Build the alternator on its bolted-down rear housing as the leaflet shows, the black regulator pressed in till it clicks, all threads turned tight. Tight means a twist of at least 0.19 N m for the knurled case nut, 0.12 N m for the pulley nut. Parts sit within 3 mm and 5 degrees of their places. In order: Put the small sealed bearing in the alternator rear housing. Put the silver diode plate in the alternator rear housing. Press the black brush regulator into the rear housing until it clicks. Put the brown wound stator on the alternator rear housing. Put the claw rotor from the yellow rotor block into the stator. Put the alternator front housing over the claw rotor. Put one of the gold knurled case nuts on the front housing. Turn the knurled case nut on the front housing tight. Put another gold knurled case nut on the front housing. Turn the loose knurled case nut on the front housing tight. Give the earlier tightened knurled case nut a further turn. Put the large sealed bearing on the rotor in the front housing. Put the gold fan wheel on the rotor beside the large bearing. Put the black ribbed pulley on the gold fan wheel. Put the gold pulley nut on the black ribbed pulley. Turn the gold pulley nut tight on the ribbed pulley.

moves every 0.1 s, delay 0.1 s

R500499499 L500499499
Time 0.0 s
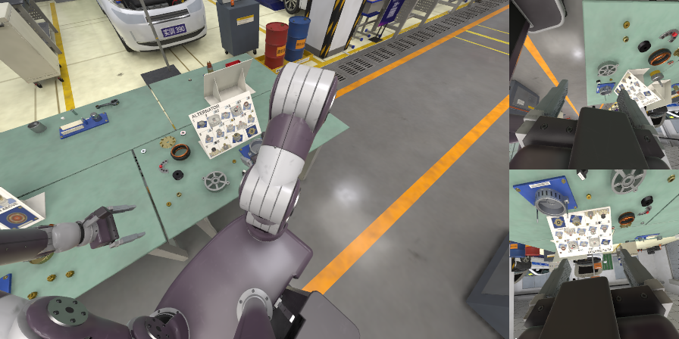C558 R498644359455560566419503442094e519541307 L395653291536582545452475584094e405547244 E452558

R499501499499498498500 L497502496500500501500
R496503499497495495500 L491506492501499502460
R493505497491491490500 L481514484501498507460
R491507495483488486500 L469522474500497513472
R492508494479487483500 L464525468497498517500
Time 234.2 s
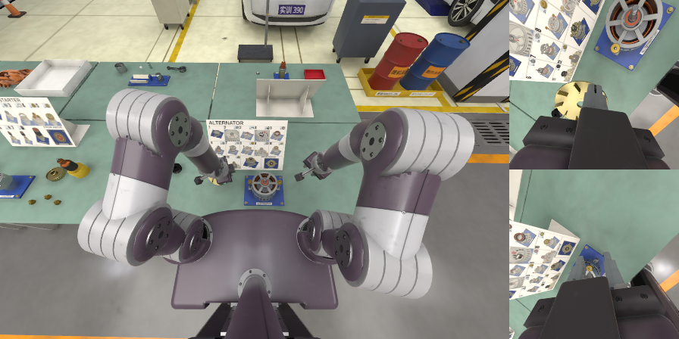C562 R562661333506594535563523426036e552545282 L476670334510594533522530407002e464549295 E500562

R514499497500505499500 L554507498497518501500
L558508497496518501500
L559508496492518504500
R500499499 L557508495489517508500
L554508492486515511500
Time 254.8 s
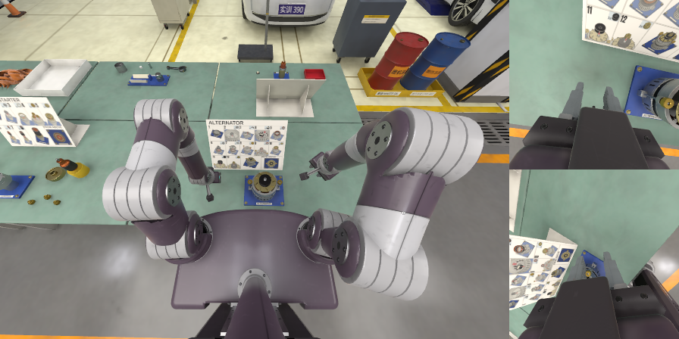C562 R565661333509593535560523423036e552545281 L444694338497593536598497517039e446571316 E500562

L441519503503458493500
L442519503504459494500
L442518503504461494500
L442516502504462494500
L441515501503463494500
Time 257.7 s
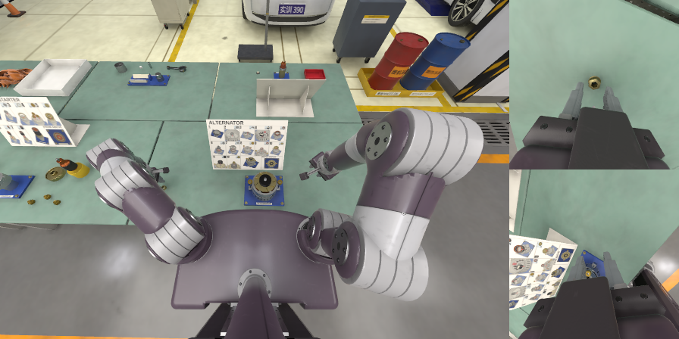C562 R565661333509593534560523423036e553545281 L371721339501600500491500600039e398605314 E500562

L500514500
L501509500
L501503499
hold
hold
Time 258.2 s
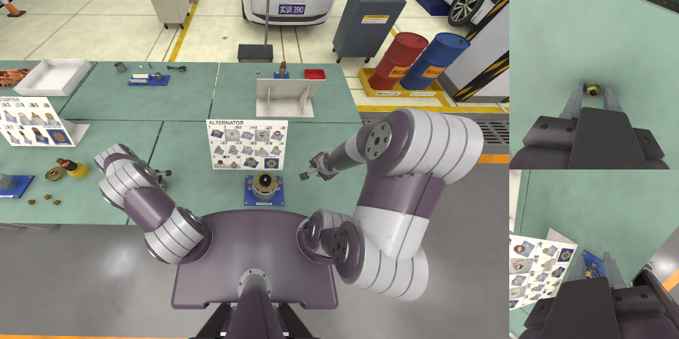C562 R565661333509593534560523423036e553545281 L370726340500600500493500600039e398610314 E500562

L501499499500500500460
hold
hold
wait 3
L501493499
L502487500
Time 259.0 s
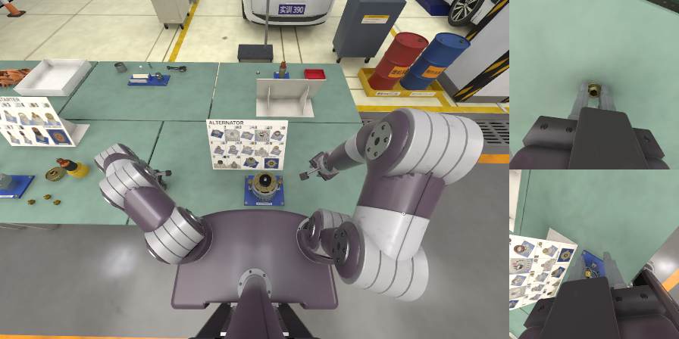C562 R565661333509593534560523423036e553545281 L371725339500600500493500600022e399609314 E500562

L508485503501499501500
L517484508504497503500
L528479514510493507500
L535473519516490510500
L531476515516490509500e533477494
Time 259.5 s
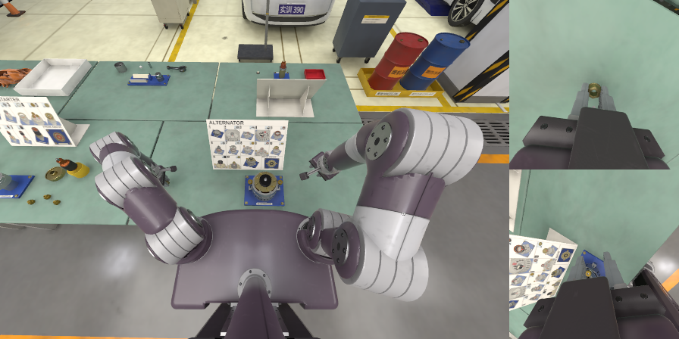C562 R566661333509593534560523423036e553545281 L381715346489598514484484597022e407595316 E500562

L524482509513491505500
L521486508512492503500
L520486508511493502500
L520487505510493501500
L518489504507493499500
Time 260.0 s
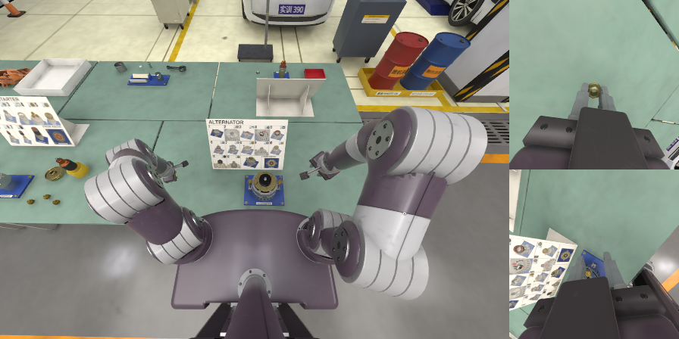C562 R565660333509593534560523423036e552545281 L392706351478592533471462588022e426593303 E500562

L516491502504494497500
L515492501502494496500
L515491502502494496500
L515491502502494496500
L516490502503494497500
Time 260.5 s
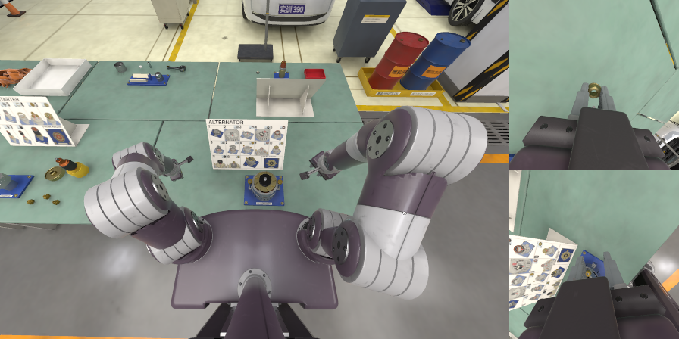C562 R565660333509593534560523423036e552545281 L401701352479591535459459581022e431589301 E500562

L524485502504490494500
L538477503505483489500
L548471505505479485500
L551469508505479484500
L551470512505480484500
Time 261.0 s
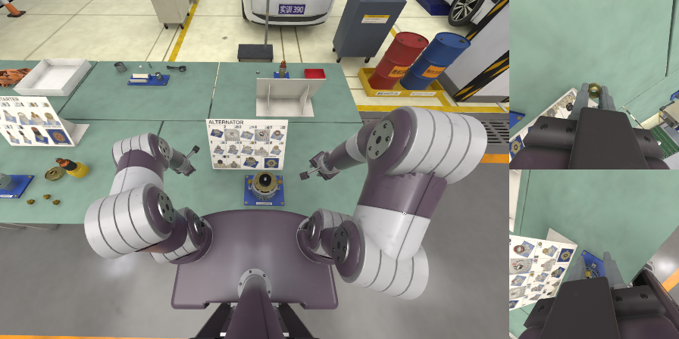C562 R565660333509593534560523423036e552545281 L421689355486591538428464559022e441576299 E500562

L550471516504481484500
L550472517504483485500
L550473516503485486500
L550473513502488487500
L548474508501492489500
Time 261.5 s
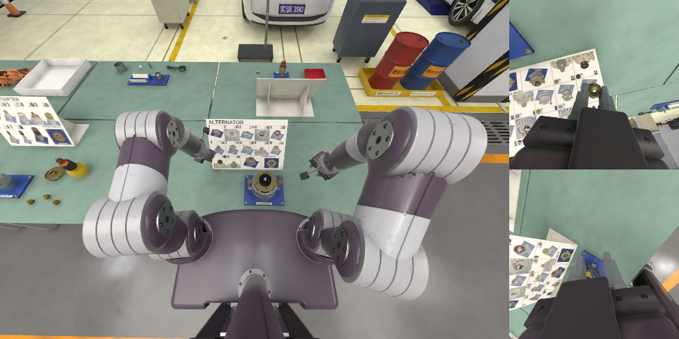C562 R565660333509593534560523423036e552545281 L448674363497591542407483532022e452562303 E500562

L539479504500496492500
L525486502499498495500
L513492501
L505497500
hold
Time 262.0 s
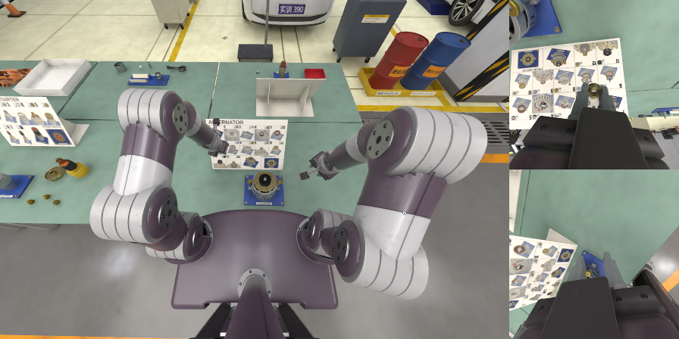C562 R565660333509593534560523423036e552545281 L461667365502591541404490528022e456555305 E500562

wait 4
L499499499
hold
hold
hold
B498497500
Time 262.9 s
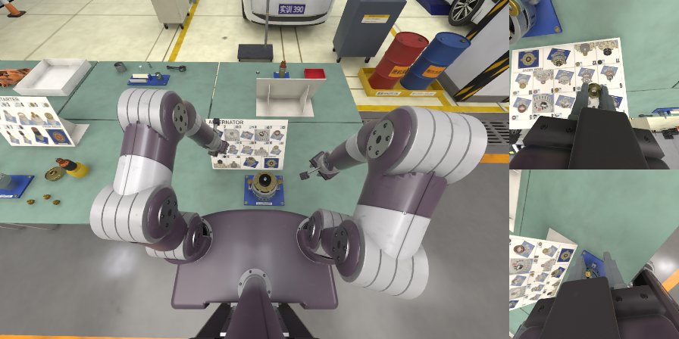C562 R565660333509593534560523423036e552545281 L461667365503591541404490528022e456555305 E500562

B491489500
L501499498 B481478500
L504497496501500500500 B473468500
B467461500
L503498497 B463457501
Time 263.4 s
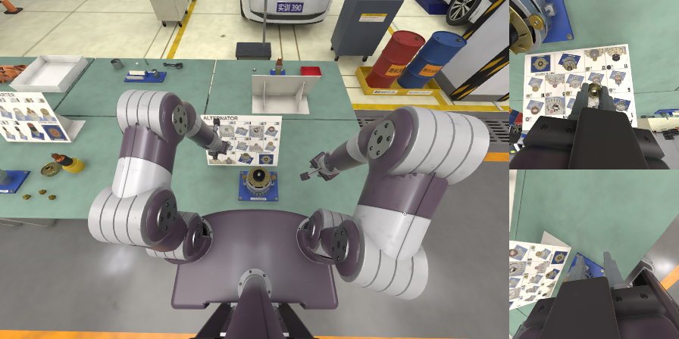C562 R566660332509593534560523423036e553544280 L461667364503591542404491528022e457555303 E500562

B463457501
B466460500
B472467500
B480476500
B489487500
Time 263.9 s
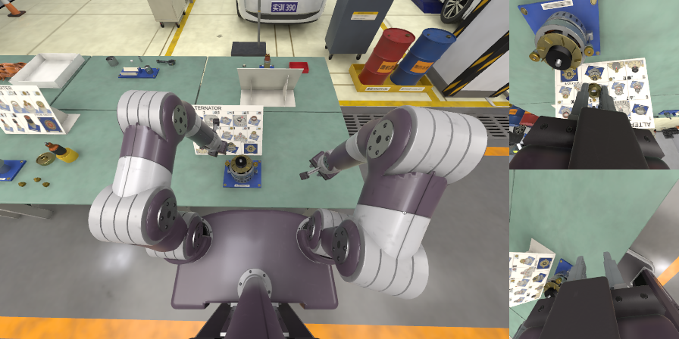C562 R564660333508593535560523423036e550545282 L460667366503591542404490528022e455556305 E500562

hold
hold
hold
hold
hold
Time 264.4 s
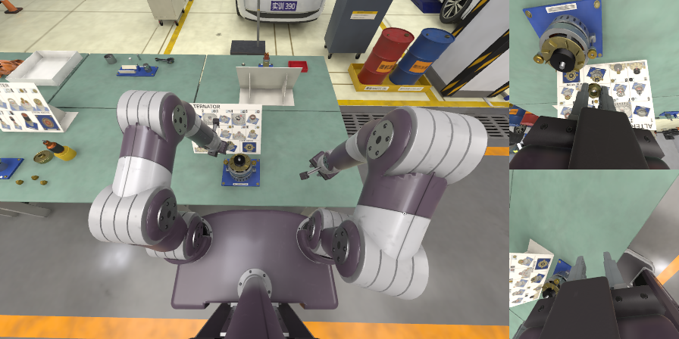C562 R566660333509594534560523423036e553545280 L461668365503591541404491528022e457556304 E500562

hold
hold
hold
hold
hold
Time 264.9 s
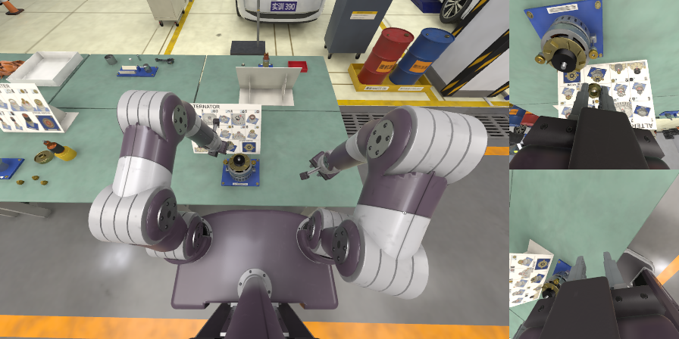C562 R565660333509593534560523423036e552545281 L461667365503591542404491528022e456556304 E500562

hold
hold
hold
hold
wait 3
L506503500498502500500
